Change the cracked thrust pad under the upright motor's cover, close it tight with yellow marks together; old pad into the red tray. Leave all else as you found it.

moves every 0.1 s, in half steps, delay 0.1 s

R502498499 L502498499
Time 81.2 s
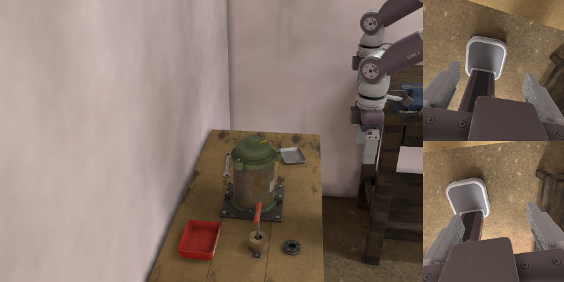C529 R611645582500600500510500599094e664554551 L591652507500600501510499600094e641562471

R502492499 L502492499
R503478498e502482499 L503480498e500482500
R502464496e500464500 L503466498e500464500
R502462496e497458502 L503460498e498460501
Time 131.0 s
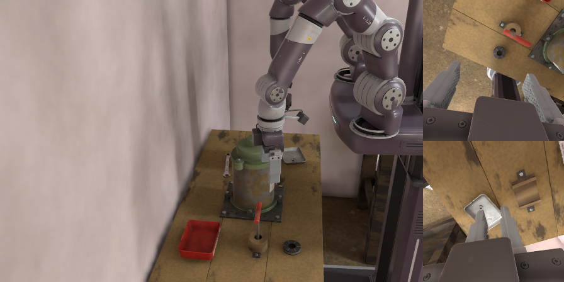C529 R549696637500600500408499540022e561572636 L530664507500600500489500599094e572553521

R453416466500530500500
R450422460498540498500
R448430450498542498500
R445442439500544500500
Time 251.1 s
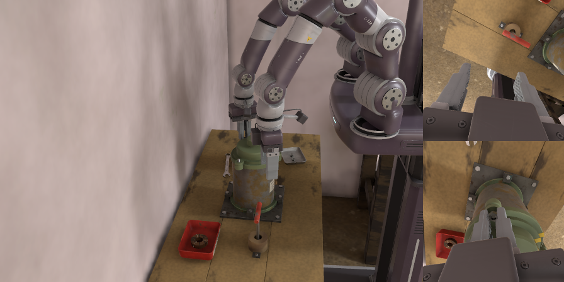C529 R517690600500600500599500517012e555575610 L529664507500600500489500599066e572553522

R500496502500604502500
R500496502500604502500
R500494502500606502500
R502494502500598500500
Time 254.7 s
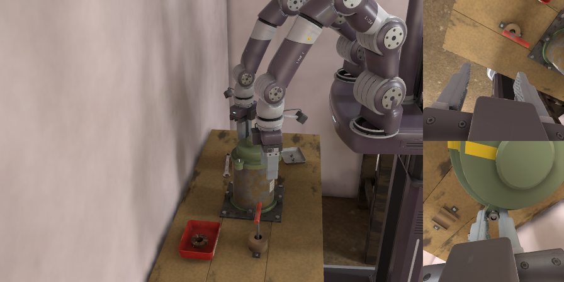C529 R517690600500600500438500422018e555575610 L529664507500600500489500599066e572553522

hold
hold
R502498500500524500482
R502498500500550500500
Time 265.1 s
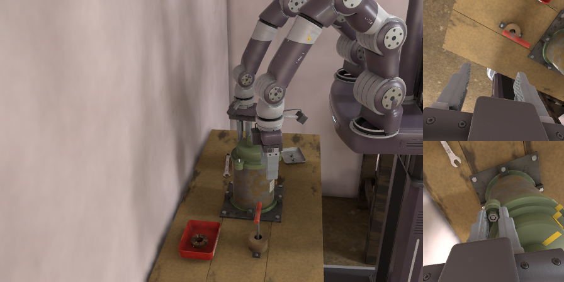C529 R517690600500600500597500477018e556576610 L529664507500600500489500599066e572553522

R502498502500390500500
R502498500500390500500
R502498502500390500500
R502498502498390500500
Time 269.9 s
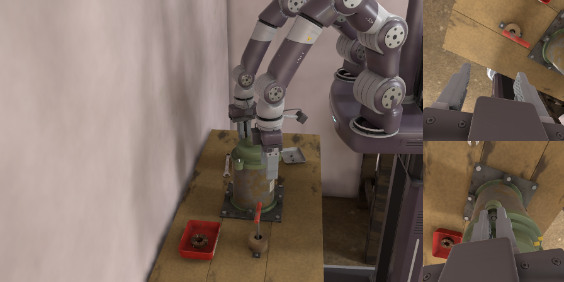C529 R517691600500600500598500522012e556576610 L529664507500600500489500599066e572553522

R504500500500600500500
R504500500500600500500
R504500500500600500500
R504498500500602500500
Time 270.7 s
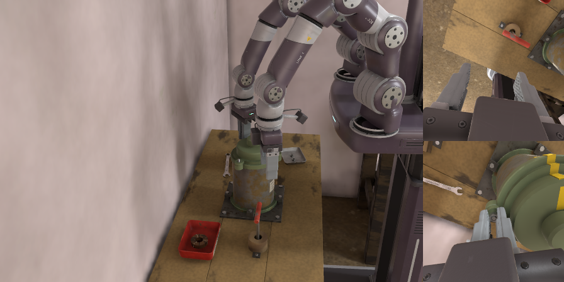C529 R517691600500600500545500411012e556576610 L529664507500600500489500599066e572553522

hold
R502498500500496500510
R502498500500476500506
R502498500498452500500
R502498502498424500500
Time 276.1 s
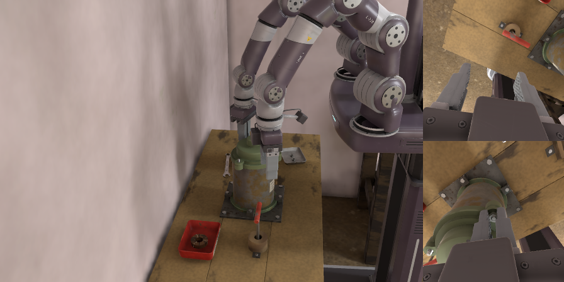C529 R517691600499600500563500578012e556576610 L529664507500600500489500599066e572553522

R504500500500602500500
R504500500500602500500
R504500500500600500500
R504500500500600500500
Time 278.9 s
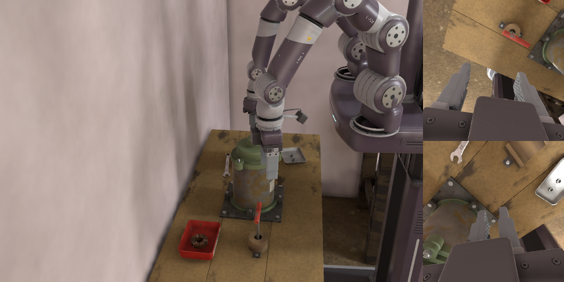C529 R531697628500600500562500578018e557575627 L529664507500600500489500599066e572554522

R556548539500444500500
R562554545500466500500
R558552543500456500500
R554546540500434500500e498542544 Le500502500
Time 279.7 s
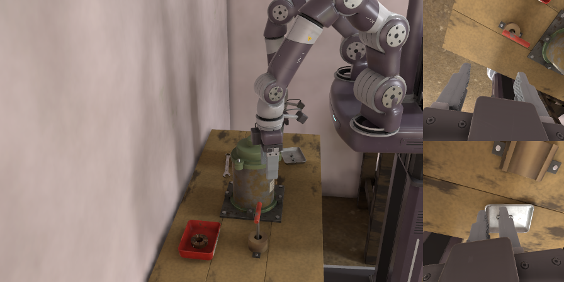C529 R553718645500600499465500594018e555591644 L529664507500600500489500599066e573554522

R539534529502410500500
R539534529502410502500
R540536527500410500500
R538534527500412500500
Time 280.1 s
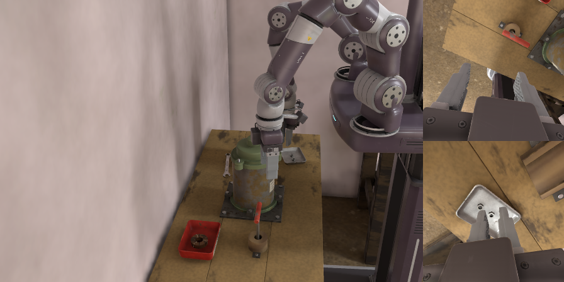C529 R562726651500600500413500550018e557600654 L529664507500600500489500599066e572554522

R534528525502424502500
R526522520502440502500
R517512509500466500500
R506502501500488500500
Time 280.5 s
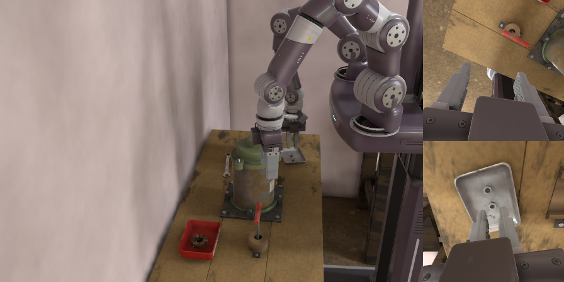C529 R569733657500600500400500495018e561607663 L529664507500600500489500599066e572554522

hold
R500498500
R500502500502500500504 Le508510503
R500518500
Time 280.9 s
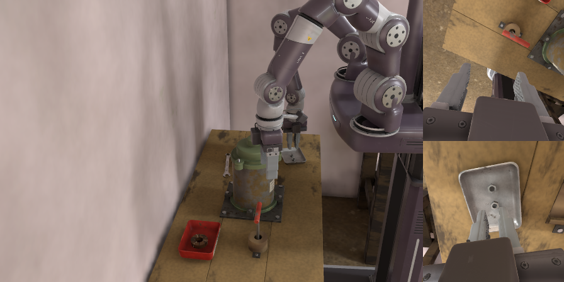C529 R569734657500600500401500489018e561608663 L529664507500600500489500599066e572554522

R500534500
R500534502
R500526502
R500520500
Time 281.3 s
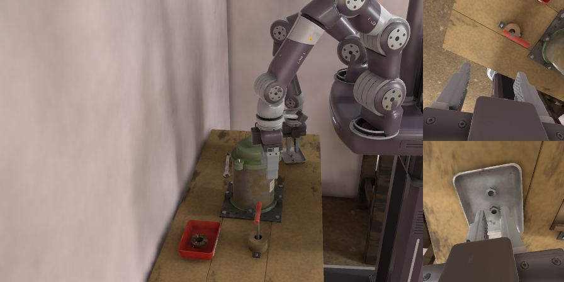C529 R569740657500600500401500489022e560614663 L529664507500600500489500599066e574555522

R502516498
R502508500
hold
hold
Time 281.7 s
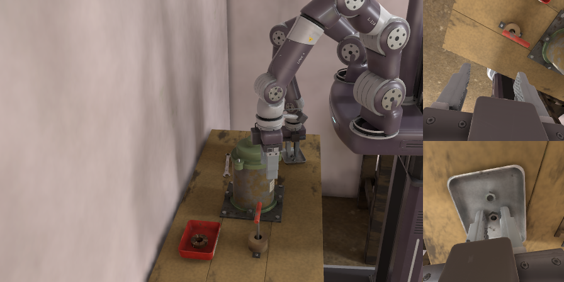C529 R569744657500600500401500489022e560618663 L529664507500600500489500599066e574555522

hold
R502500498500500500478
hold
R502498500
hold
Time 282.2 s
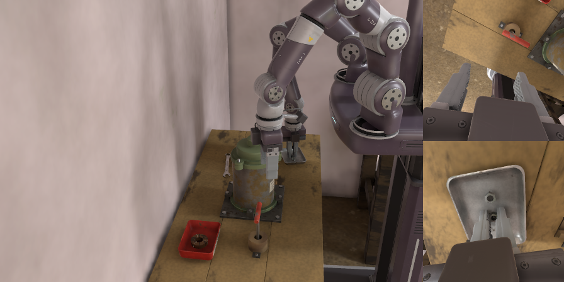C529 R569744657500600500401500489012e560618663 L529664507500600500489500599066e574555522

R500484498
R497460494500498500500
R487442483500488500500
R469436463500474500500
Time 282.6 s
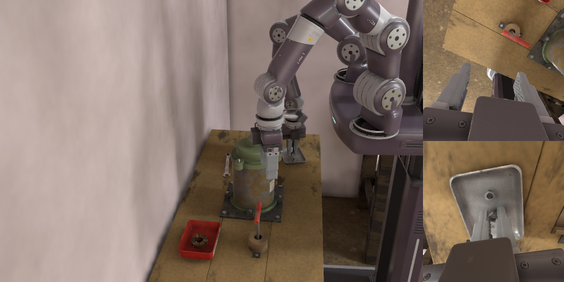C529 R569740657500600500401500489012e560613662 L529664507500600500489500599066e574555522

R457436447500466500500
R453436442498462500500
R449434440498460500500
R449434442498460498500
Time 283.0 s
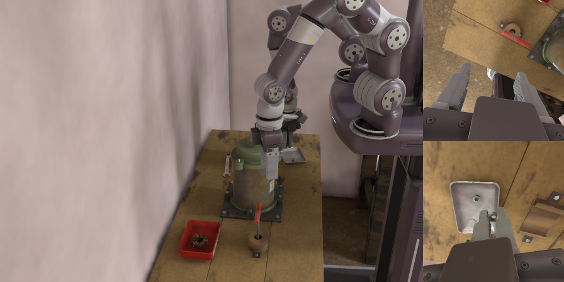C529 R560726647500600501406500466012e555599648 L529664507500600500489500599066e574555522

R451434444498464498500
R451434442498468500500
R449434442498476500500
R447434442500486500500
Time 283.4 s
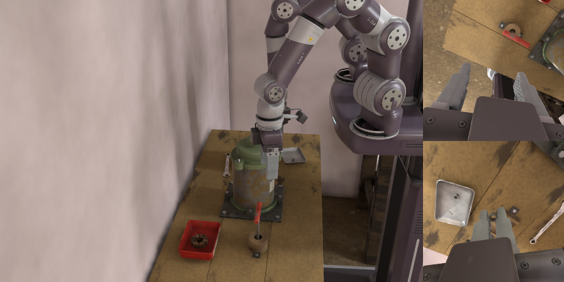C529 R548711633500600500419500442012e556584632 L529664507500600500489500599066e574555522

R447434442500486500500
R447434440500476500500
R449434440498468500500
R449434440498462500500
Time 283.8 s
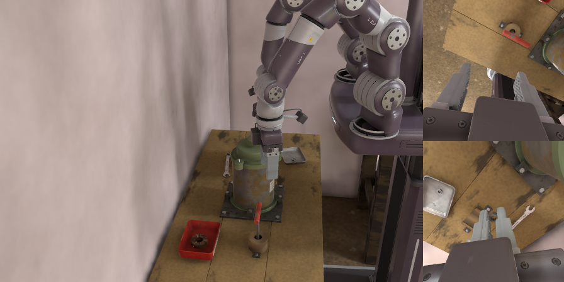C529 R537697620500600501427500431012e560573622 L529664507500600500489500599066e574555522

R449434440498460500500
R447434440500460500500
R449436440500460500500
R448440436498458498500
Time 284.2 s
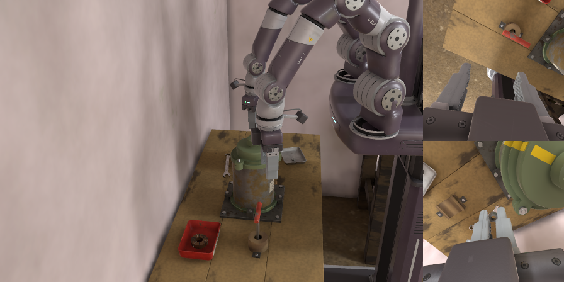C529 R525682607500600501451501413012e564567615 L529664507500600500489500599066e574555522

R452452430498456498500
R457470419498452500500
R466494413498450502500
R478520410498450502500
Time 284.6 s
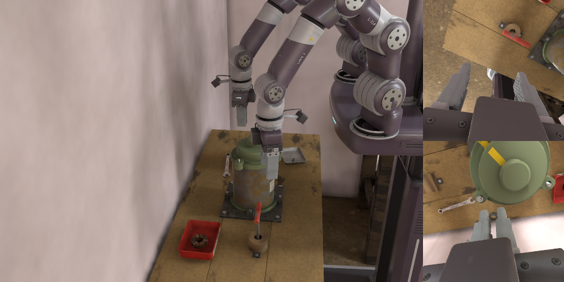C529 R514672591501600501483501401012e563568608 L529664507500600500489500599066e574555522

R489538415498456500500
R496546426498464500500
R501542446498472502500
R503534462498478502500
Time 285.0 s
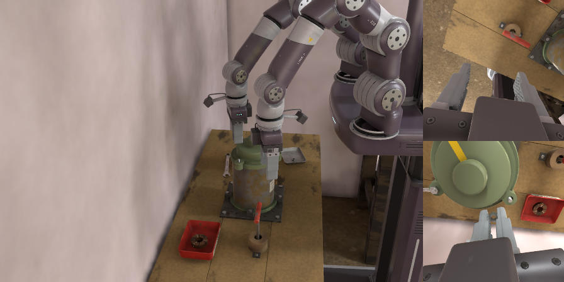C529 R511678572501600501517501401012e559577597 L529664507500600500489500599066e574555522

R504522478498486500500
R503508492
R502502500
hold
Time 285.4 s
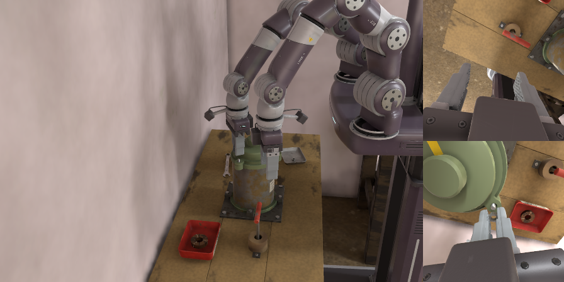C529 R511684566500600500528500404012e557582593 L529664507500600500489500599066e574555522

hold
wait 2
R504498504
hold
hold
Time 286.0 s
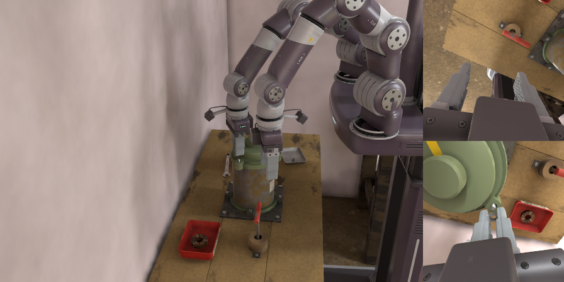C529 R511684566500600500528500404012e557582593 L529664507500600500489500599066e574555522

hold
R502508502
R502520502
R502522502
R500516502
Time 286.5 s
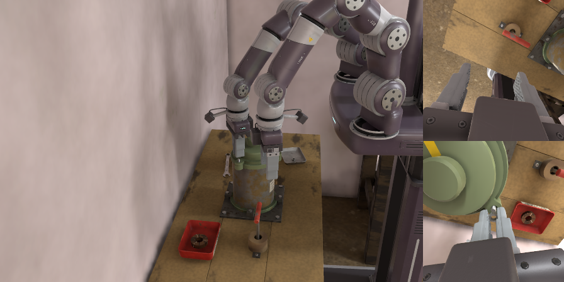C529 R511686566501600500528500404012e557583592 L529664507500600500489500599066e574555522

R500512502
R502510502
hold
R502500502
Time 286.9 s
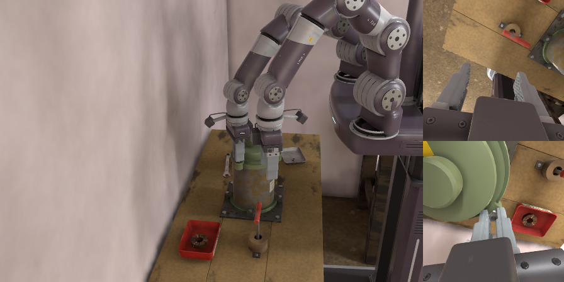C529 R511690566500600500528500404013e556586592 L529664507500600500489500599066e574555522

hold
hold
R502500502500522500500
R502500502500550502500
R502500502500576502500
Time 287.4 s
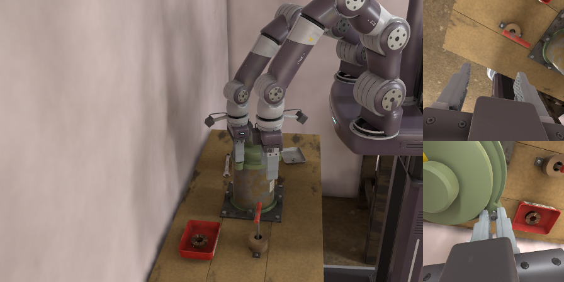C529 R511690566500600500516500401012e556586592 L529664507500600500489500599066e574555522

R502500502500594500500
R502500502500604500500
R502500500500606500500
R502500500500604500500
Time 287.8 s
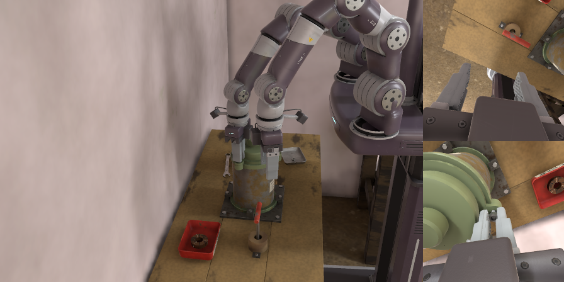C529 R511690566500600500446500416012e556586592 L529664507500600500489500599066e574555522

R502500500500604500500
R502500500500604500500
R502500500500604500500
R502500500500604500500
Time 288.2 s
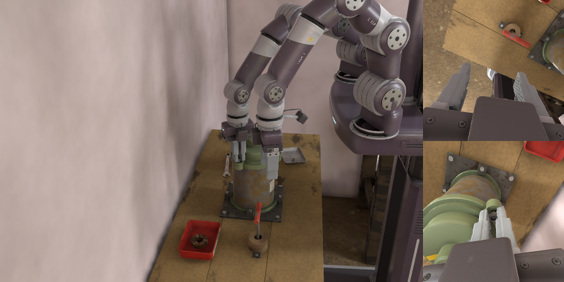C529 R511690566500600500402500479012e556586592 L529664507500600500489500599066e574555522

R500500500500606500500
R500500500500606500500
R500500500500604502500
R500500500500604502500
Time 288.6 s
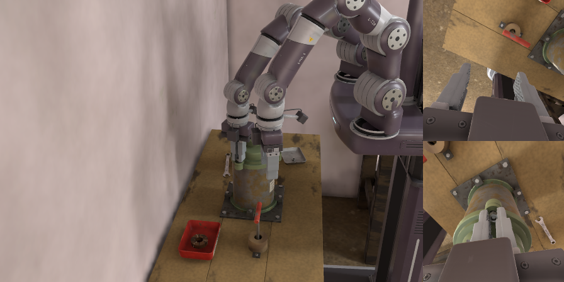C529 R511690566500600500418500557012e556586592 L529664507500600500489500599066e574555522

R500500500500604500500
R500500500500604500500
R500500500500606502500
R500500500500606502500
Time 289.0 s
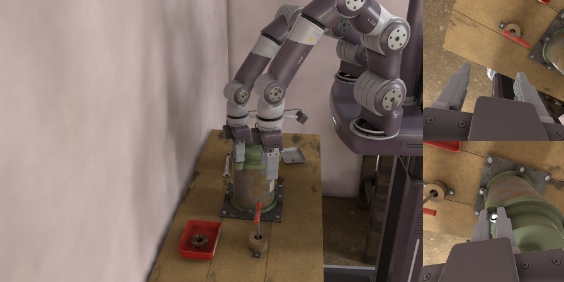C529 R511690566500600500483500599012e556586592 L529664507500600500489500599066e574555522

R500500502500604502500
R500500502500604502500
R500500502500604502500
R500500502500606502500
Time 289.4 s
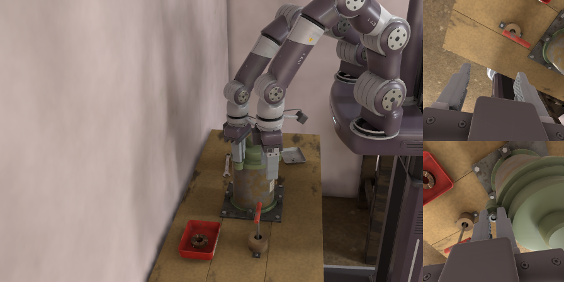C529 R511690566500600501559499581012e556586592 L529664507500600500489500599066e574555522

R500500502500604502500
R500498502500604502500
R500498502500606502500
R500496502500606502500
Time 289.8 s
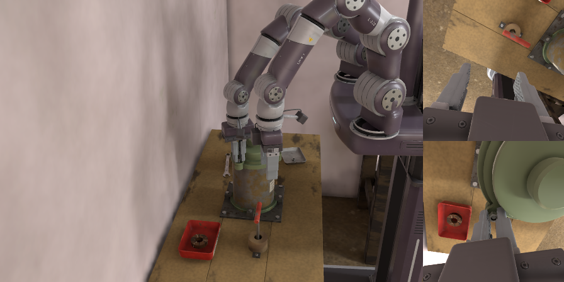C529 R511690566501600500599499513012e556586592 L529664507500600500489500599066e574555522

R500494502500604502500
R500494502500604502500
R500492502500598502500
R500492502500560502500
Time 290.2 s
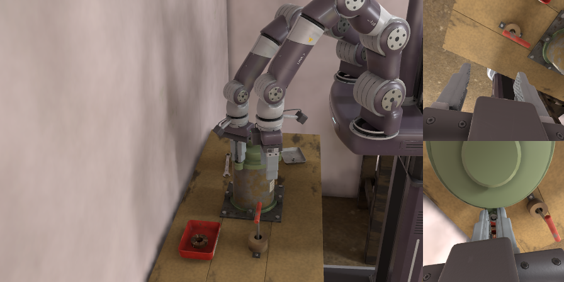C529 R511690566501600500579499438012e556586592 L529664507500600500489500599066e574555522

R500492502500520502500
hold
hold
R500492502500476500510
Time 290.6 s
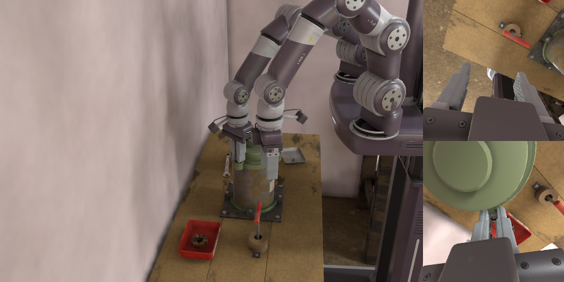C529 R511690566500600500566500425012e556586592 L529664507500600500489500599066e574555522

R500492502500448500506
R504498502500422500500
R504500502500402500500
R502500502500392500500
